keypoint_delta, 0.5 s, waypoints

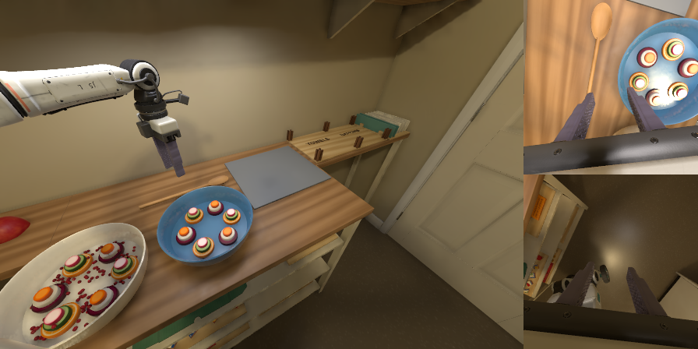R 448 247 91, 0 100 0, 75 0 -66, 60. L -279 324 452, 0 100 -1, 78 0 -63, 60. Base. Head 15 38. Camera 1338, 0 61 79, 100 0 0

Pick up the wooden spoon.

R500500500500500500500500500 L510539572477500483525499523 B500500500 E499500
